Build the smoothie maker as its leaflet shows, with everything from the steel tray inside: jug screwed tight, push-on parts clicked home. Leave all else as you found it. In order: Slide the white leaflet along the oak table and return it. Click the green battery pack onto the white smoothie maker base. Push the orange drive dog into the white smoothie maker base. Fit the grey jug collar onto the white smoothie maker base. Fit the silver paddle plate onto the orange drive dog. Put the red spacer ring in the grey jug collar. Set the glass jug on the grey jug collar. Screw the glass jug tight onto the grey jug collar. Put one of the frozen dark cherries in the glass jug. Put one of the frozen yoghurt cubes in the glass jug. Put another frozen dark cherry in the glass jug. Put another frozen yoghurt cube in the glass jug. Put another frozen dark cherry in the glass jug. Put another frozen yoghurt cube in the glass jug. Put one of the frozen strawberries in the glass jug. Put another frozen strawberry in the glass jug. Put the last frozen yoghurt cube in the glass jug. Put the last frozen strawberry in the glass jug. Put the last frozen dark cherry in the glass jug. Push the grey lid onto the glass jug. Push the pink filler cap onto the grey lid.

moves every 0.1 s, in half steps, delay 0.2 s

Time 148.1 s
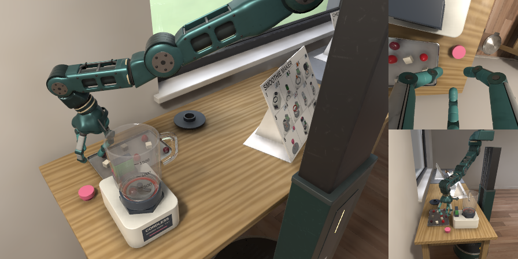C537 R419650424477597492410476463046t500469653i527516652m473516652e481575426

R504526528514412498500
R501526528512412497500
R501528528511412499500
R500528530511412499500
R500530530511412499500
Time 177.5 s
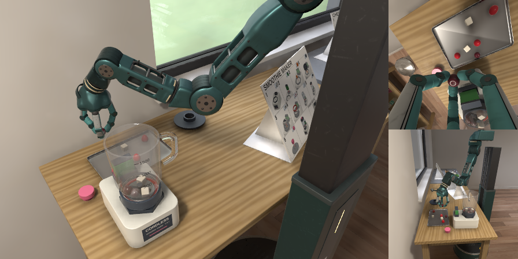C537 R428636435498600501596502472018t500484652i515509651m485509652e506606430

R545400416499492502500
R549406414498492506500
R558420408496492512500
R570440403494490518500
R576470405491490521500
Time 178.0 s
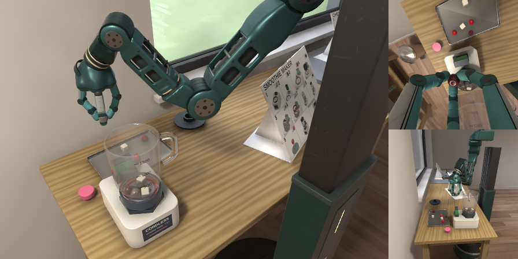C537 R440610413494600500598505479018t500484652i515509651m485509652e503602419

R575496414490492520500
R554528440491494515500
R530552468493496509500t500506497i492496496m509495495
R510556490t500502499i497499499m503498499
R501548498t500499500i501500500m499500500
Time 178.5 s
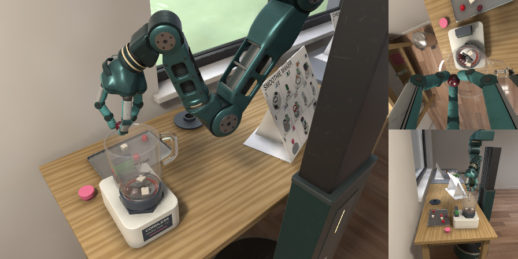C537 R457604391477597492597522485018t500484652i515509651m485509652e516609409

R497528500t500499500m499501500
Rt500498500i501501500m498501500
Rt500497500i502501500
Rt500493500i505503500m495503500
Rt500492500i507504500m494503500
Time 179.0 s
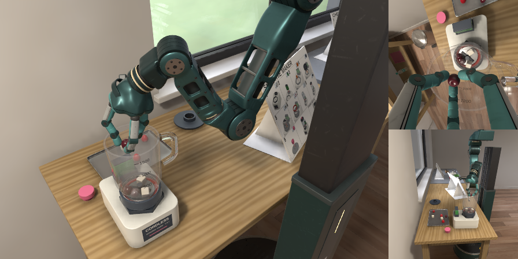C537 R458614390476597490596522486022t500482652i517510652m483510652e524614412

Ri505503500
Rt500496500
hold
R502498501
hold
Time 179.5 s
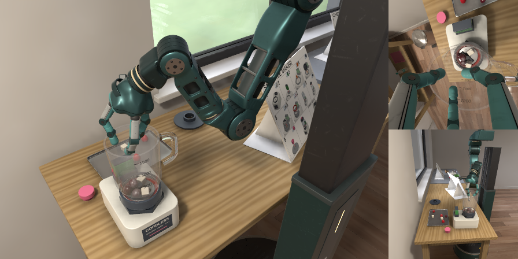C537 R458614390476597490596523486037t500474652i523513652m477513652e524614412

R499500502
hold
R500492500
R501478498
R499458502500502500500
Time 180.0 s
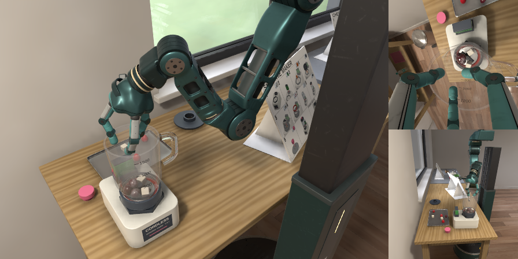C537 R458614390476597490596523486038t500473652i524514652m477513652e524614412

R492442507501506498500
R476444522502518494500
R453464544503536490500
R434492565501554486500
R423518577499568482500
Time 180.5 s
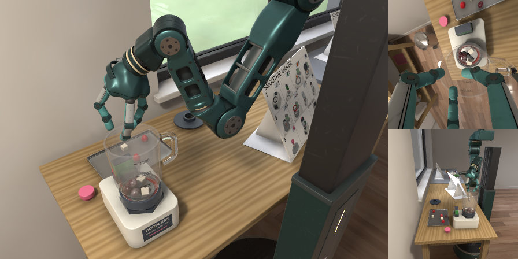C537 R456603392477597492596521480038t500473652i524514652m477513652e515608408

R424544578496578482500
R435566568493582487500
R445580558492582491500
R450588552489582494500
R454590550490582497500t500496500i504502500m496502500
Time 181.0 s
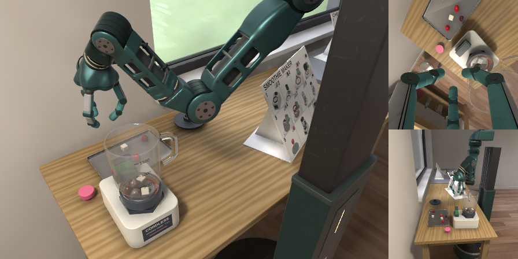C537 R438609410490600500568506427038t500473652i524514652m477514652e501599412

R456590550490582500500
R460584548490580503500
R466578544490580503500
R474570540490580503500
R482560537490582503500
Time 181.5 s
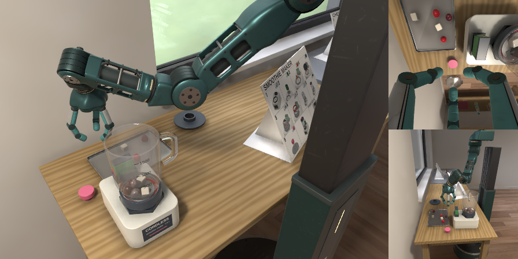C537 R426632423492600496501496400045t500469652i527515652m473515652e493593419

R491552534491584505500
R499544534491586505500
R506536532491586505500
R508528529491588505500
R512526527490588503500
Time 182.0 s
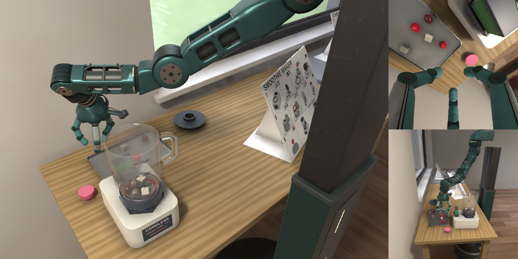C537 R422648433486599496433487427046t500469652i527516652m473516652e484581426

R514522528490588503500
R514520528490590500500
R514518528490590500500
R511514529491590498500
R514518528491588498500
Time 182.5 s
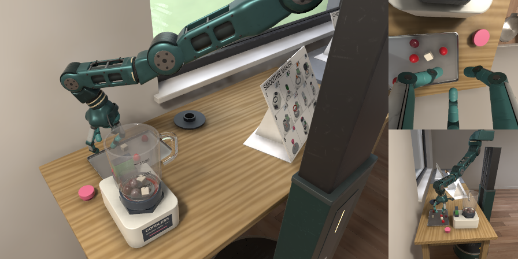C537 R425655440481598501402481499046t500469652i527516652m473516652e481577435

R510516530491588498500
R511520529491588498500
R505518529492590497500
R507518531492590497500
R506516532492590497500
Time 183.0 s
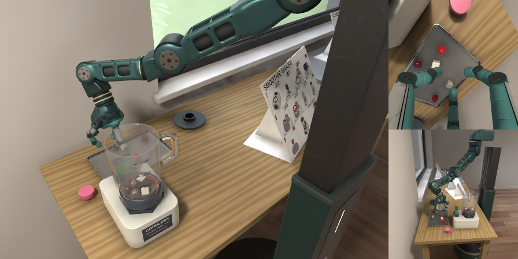C537 R427659448486599507432486572046t500469652i527516652m473516652e486582444

R506520532491590498500
R506518532493588499500
R506520532496590499500
R504520534496590499500
R506520532494590501500
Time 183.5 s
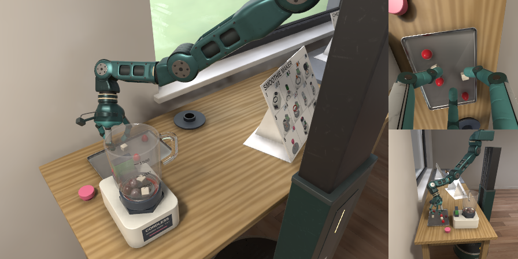C537 R429664456496600507507493600046t500469652i527516652m473516652e494592450

R507520533496590502500
R507520533496588502500
R506520532496584502500
R506520528495578504500
R506518522496564505500
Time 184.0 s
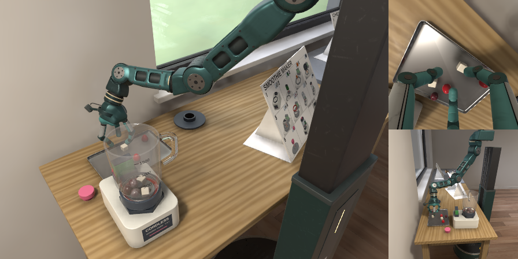C537 R431669465501600504578497563046t500469652i527516652m473516652e505602450

R503514515498544503500
R502508507499524502500
R502504501
hold
hold
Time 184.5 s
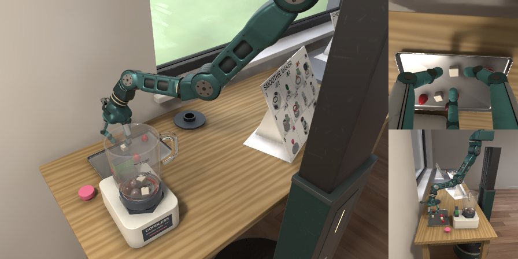C537 R431673470500600500598500519046t500469652i527516652m473516652e510606449

hold
hold
hold
R501500498
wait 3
R502512501500502500500
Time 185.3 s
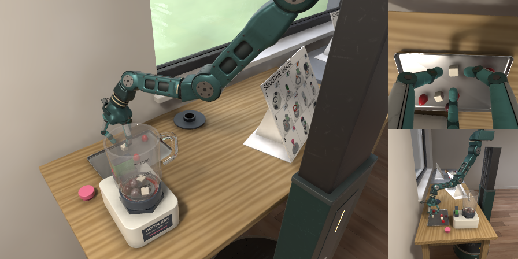C537 R432673469500600500598500518046t500469652i527516652m473516652e510606449

R500526503
R502536501
R500538500t500502500i499499500m502499500
R500528500t500507500i494496500m507496500
R499516502t500511500i491495500m510494500
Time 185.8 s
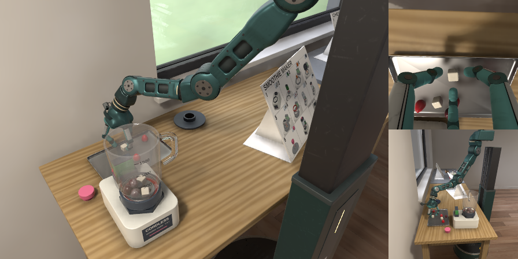C537 R432679470500600500599500517046t500469652i527516652m473516652e509606449

Rt500511501i491495501m510494500
R501504498t500510500i490494500
Rt500505500i496498500m505497500
Rt500502499i497499499m503498499
R501504498t500505497i493496496m508496496
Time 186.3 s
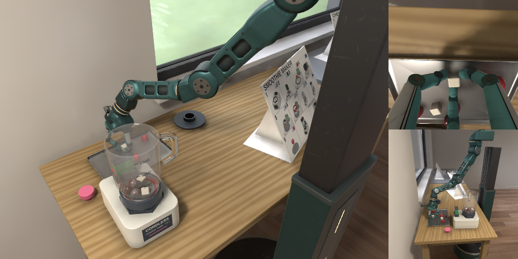C537 R432682470500600500599500517024t500481653i519511653m483510653e508604450

Rt500509495i488493493m512493493
Rt500510495i487492493
Rm507496496
Rt500507497i491495496m502499499
R500492500i492495497m501499500
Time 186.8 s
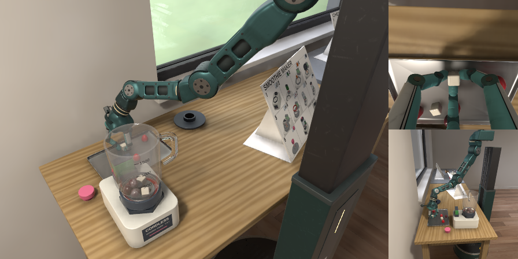C537 R432682470500600500599500517019t500482652i518510652m488507650e508604450

R501480498i492494496
R500456497501498498500i492494495
R501434488501496498500i491493495
R504412468500488500500i491493496m503498499
R512402446498482499500t500508496i490492495m504498498
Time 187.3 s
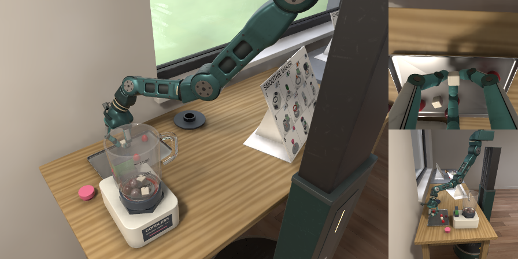C537 R432676469500600500598500518019t500482652i518510652m487507651e510606449

R515394431498476499500t500509496i489491494m505497497
R517396422498472499500t500510495i488490493
R518398418498470499500i488490494
R518398415498470499500i489490494
R518398415498470499500t501509496i489490494
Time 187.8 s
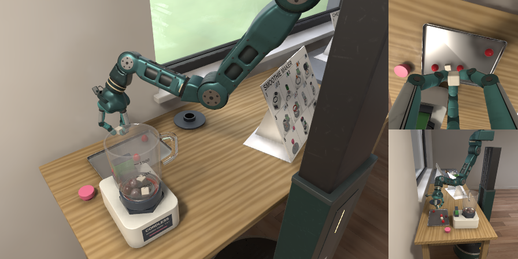C537 R435652455499600500594500534019t500482652i518510652m488507650e514610443

R519398413497470500500i489490494
R520400412496468502500i489490493m504498498
R521400410495468504500t501510496i489489493
R524402410491468505500t501510496i489489494
R527406407487468507500t501510496i490489494m504498499
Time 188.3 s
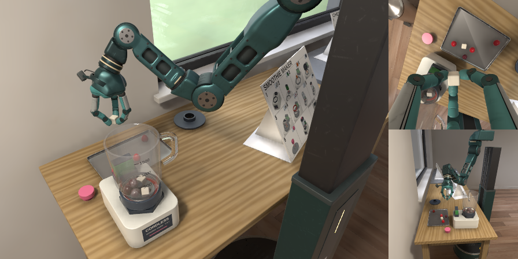C537 R440626433498600499582502558019t500482652i518510652m488507650e509607437

R535420403483464509500t501510496i490489494m503498499
R541436398479462514500t501510496i490489494
R552460394471458518500t501510495i489489493
R558486396467458520500t501510495i490489493
R548516421468468518500t501510495i490489493
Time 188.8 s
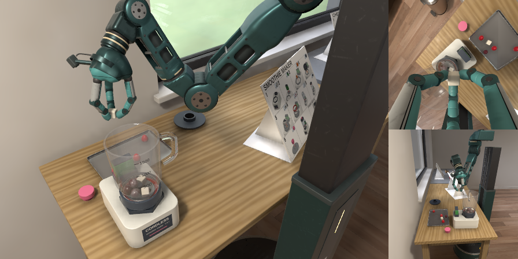C537 R448604408491599486559517579019t500482652i518510652m487507651e503604430

R532534449475478513500t501507497i492492495m502499499
R513542477485490506500t500502499i497497499m501500500
R503540492t500499500i500500501m499500500
R498526499t500499500i501501500m499501500
Rt500498500i501501500m498501500
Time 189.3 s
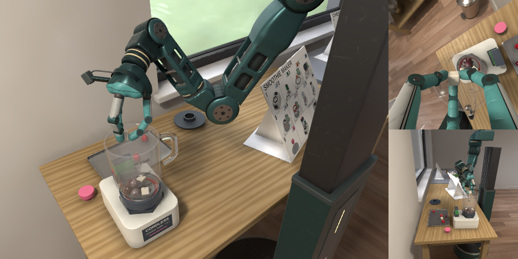C537 R459609390484591462535542584020t500481652i518511652m487507651e517613429

Rt500498500i502501499m497502500
Rt500494500i505503500m493504501
Rt500494500i505503500m492505501
Ri503502500
hold
